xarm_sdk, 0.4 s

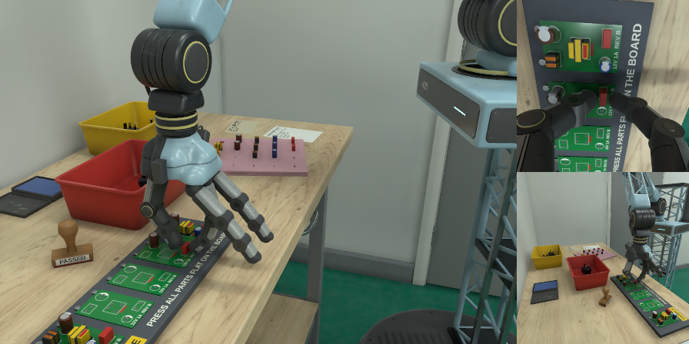R 639 314 45, 0 0 -100, -95 30 0, 13, tips 0 -19 176, 30 123 158, 0 17 178, -30 123 158. Camera 507 962 431, 2 -92 -39, -100 -2 0
arm.set_servo_cartesian([638.7, 314.5, 45.3, 179.7, -0.1, -107.7])
arm.set_gripper_position(74)
arm.move_thumb(0.0, -19.4, 176.0)
arm.move_index(30.3, 122.8, 158.3)
arm.move_middle(0.0, 17.3, 178.5)
arm.move_ring(-30.3, 123.3, 158.0)

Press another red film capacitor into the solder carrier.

arm.set_servo_cartesian([639.4, 315.3, 47.0, 179.2, -0.1, -107.7])
arm.set_gripper_position(77)
arm.move_thumb(0.0, -19.9, 176.0)
arm.move_index(30.3, 123.8, 157.3)
arm.move_middle(0.0, 17.4, 178.4)
arm.move_ring(-30.3, 124.0, 157.1)
